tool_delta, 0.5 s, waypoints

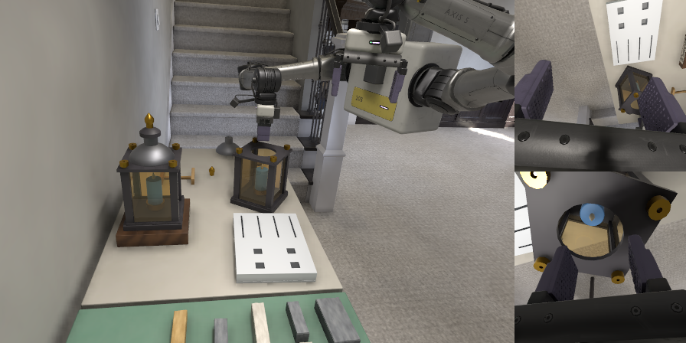R 43 361 1048, 0 100 0, 0 0 100, 57. L 207 120 625, 0 100 0, -97 0 26, 94. Base. Camera 603, 3 43 90, 100 -7 0

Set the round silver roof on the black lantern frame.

R562683513500500500503 L500500500 B500500500
